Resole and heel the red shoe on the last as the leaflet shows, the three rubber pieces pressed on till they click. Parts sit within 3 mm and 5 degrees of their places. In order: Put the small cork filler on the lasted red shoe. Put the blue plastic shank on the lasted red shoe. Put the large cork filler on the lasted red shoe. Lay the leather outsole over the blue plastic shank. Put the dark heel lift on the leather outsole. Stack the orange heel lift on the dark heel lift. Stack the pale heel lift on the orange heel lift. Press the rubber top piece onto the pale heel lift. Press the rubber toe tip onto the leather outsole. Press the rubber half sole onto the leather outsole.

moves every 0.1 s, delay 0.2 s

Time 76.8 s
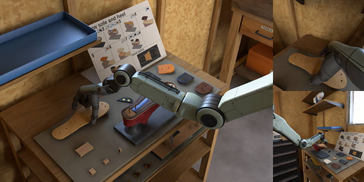C541 R445739493469589467427500569067t519497649i520615650m508552589r487549580e565700457

hold
Rt500502500i500499500
Rt500506500i500495500
Rt500509500i500492500
Rt500510500i500491500
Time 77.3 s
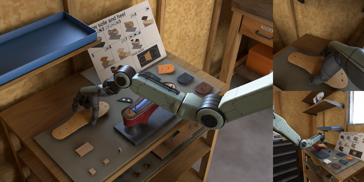C541 R445740493469589467428500569066t520498649i520614650m508552589r487549580e565701457

Rt500505500i500496500
hold
Rt500510501i500490501m500500497r500500498
Rt501518500i501482500m500500496r500500496
Rt501520500i502480500
Rt501520499m500500496r500500496
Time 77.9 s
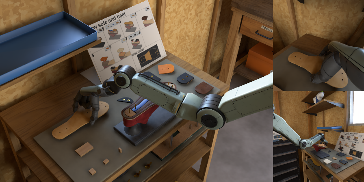C541 R445740493469589467428500569055t520506649i519608650m508552589r487549579e565701457

Ri501480500m500500496r500500497
Rm500500496r500500497
Rm500500496r500501497
R501498500
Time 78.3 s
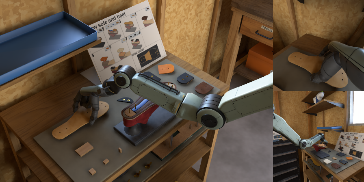C541 R445740493469589467428500569053t520507649i520607650m508552583r487549574e565701457

R501492500m500500496r500501497
R503484500
R512475500m500501497r500501497
R523470501
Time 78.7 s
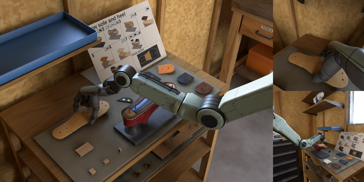C541 R445739493469589467428500569053t520507649i519607650m508552579r487550571e565701457

R532466501
R538464501
R540464501
R541465501
